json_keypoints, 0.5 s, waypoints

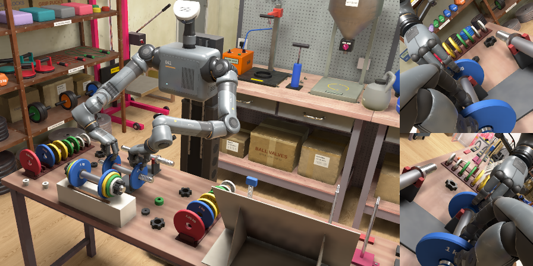R 593 -50 129, -1 13 -99, -4 99 13, 8, tips 17 35 123, 25 59 125, 6 58 125, -13 42 57. L 588 100 129, 0 -13 -99, 0 99 -13, 8, tips 17 -35 123, 25 -59 125, 6 -59 124, -14 -43 56. Base. Camera 1702 997 972, -79 -44 -43, -50 86 5
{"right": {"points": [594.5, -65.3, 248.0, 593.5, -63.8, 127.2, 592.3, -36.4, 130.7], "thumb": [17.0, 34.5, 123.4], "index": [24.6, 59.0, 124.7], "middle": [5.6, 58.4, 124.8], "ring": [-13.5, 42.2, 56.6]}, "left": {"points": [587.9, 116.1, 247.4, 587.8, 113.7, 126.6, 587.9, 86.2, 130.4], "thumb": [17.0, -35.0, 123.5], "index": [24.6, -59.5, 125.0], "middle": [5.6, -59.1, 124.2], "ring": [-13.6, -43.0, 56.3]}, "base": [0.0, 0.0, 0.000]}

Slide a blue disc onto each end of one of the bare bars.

{"right": {"points": [593.3, -65.7, 247.9, 592.2, -69.5, 126.4, 590.6, -31.8, 131.2], "thumb": [16.9, 28.6, 123.7], "index": [24.8, 65.0, 124.8], "middle": [5.6, 64.5, 125.0], "ring": [-13.5, 41.2, 60.6]}, "left": {"points": [586.8, 116.2, 247.8, 586.4, 118.3, 126.5, 586.6, 82.0, 131.3], "thumb": [17.0, -30.0, 122.5], "index": [24.7, -63.9, 125.1], "middle": [5.6, -63.5, 124.3], "ring": [-13.5, -43.0, 56.2]}}
